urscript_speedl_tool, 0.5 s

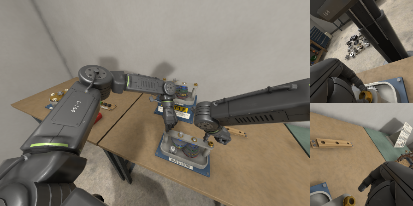R 253 405 255, 0 100 0, 99 0 14, 29, tips 15 7 105, 13 62 105, 5 36 62, -8 34 54, -18 34 48. L 59 428 332, 1 100 0, -14 0 99, 3, tips 7 -29 103, 14 -51 105, 5 -38 53, -8 -36 47, -18 -35 43. Base. Camera 576, 0 62 79, 100 0 0

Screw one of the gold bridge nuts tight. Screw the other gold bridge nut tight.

speedl(in_tool([0.000, 0.001, -0.007, 0.00, 0.00, 0.00]), a=5) # right
rq_move(199) # right
set_thumb([-0.001, 0.008, -0.001]) # right
set_index([0.000, 0.000, 0.000]) # right
set_middle([0.000, 0.000, 0.000]) # right
set_ring([0.000, 0.000, 0.000]) # right
set_little([0.000, 0.000, 0.002]) # right
speedl(in_tool([0.000, 0.000, 0.000, 0.00, 0.00, 0.00]), a=5) # left
rq_move(255) # left
set_thumb([0.004, 0.000, -0.001]) # left
set_index([0.000, 0.000, 0.000]) # left
set_middle([0.000, 0.000, 0.000]) # left
set_ring([0.000, 0.000, 0.000]) # left
set_little([0.000, 0.000, 0.000]) # left
set_base([0.000, 0.000, 0.000])
